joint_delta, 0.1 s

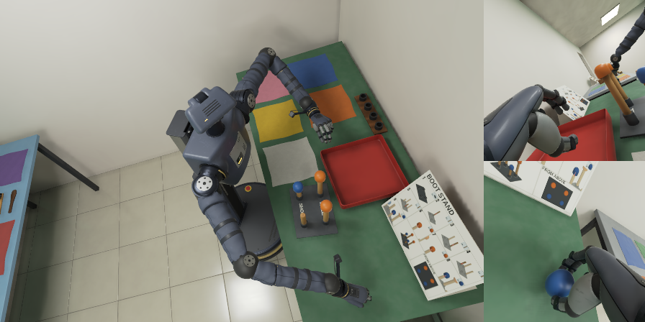R joints 82 47 -109 60 89 -30 14, 689 -396 42, -1 0 -100, 100 7 -1, 40, tips 15 18 124, 24 74 125, 6 72 125, -9 41 57, -21 41 52. L joints 16 86 -53 115 -143 -32 -147, 444 242 156, 44 -64 -63, -48 43 -77, 44, tips 15 -17 124, 23 -76 125, 6 -77 125, -10 -40 66, -22 -39 59. Torso joints 699. Base. Camera 599 -632 1489, -33 43 -84, 93 31 -21

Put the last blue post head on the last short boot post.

R547517478537499476518486t501518497i499490498m499493498r499501499l500500499 L500501500501501500499501t500500500i500500500m500500500r500500500l500500500 B500500500
